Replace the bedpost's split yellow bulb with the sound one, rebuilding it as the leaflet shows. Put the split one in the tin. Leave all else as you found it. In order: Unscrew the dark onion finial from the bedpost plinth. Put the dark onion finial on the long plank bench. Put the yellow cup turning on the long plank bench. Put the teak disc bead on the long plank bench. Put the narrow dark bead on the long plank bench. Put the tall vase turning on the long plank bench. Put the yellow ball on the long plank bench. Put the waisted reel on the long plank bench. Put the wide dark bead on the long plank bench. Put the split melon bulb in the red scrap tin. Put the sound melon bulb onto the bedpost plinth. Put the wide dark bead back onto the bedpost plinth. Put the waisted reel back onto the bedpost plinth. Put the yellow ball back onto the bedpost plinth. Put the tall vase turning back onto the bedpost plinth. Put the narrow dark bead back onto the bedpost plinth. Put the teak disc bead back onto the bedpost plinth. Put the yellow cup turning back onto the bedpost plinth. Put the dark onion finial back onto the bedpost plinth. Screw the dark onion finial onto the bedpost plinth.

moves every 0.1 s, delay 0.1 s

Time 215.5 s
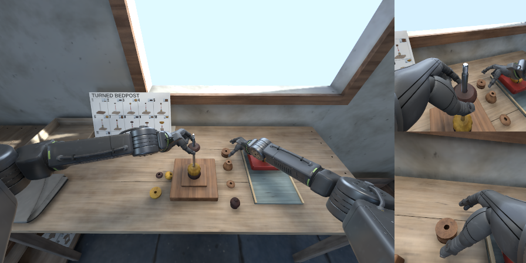C542 R547649383445582517530500596081t513492604i520587605m506587605r492534555l482533550e596591288 L499609348565576501498503400028t513490605i512435606m505463557r491465550l482466545e401569294 E500542

L500542499e507522499
L500542499
L500541499
L500539499
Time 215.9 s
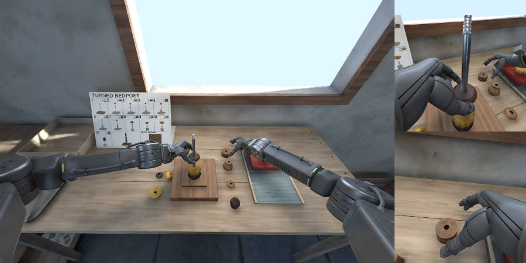C542 R547649383445582517530500596081t513492604i520587605m506587605r492534555l482533550e596591288 L499625348565576501497503400028t513490605i512436606m505463557r491465550l482466545e403577293 E500542

L500533499i501504499r500500501
L500524499
L500515499
hold
